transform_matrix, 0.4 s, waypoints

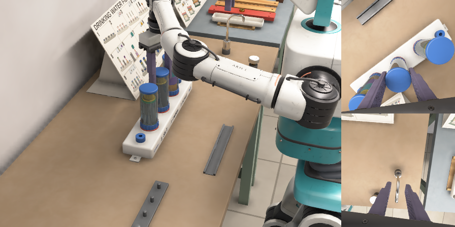R 430 -577 1067, 0 0 -100, -5 -100 0, 36. L 523 -45 1016, 0 0 -100, 47 88 0, 55. Base. Camera 51 1238 1807, 27 -78 -56, -95 -32 0
right matrix: 0.999 -0.054 0.001 0.430 -0.054 -0.999 -0.003 -0.577 0.001 0.003 -1.000 1.067; gripper: 0.036
left matrix: -0.885 0.466 -0.003 0.523 0.466 0.885 -0.002 -0.045 0.002 -0.004 -1.000 1.016; gripper: 0.055
base: 0.000 0.000 0.000

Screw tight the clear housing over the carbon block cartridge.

right matrix: 1.000 0.005 -0.001 0.430 0.005 -1.000 0.000 -0.577 -0.001 0.000 -1.000 1.002
left matrix: -0.876 0.483 -0.003 0.525 0.483 0.876 -0.003 -0.046 0.001 -0.004 -1.000 1.016; gripper: 0.045
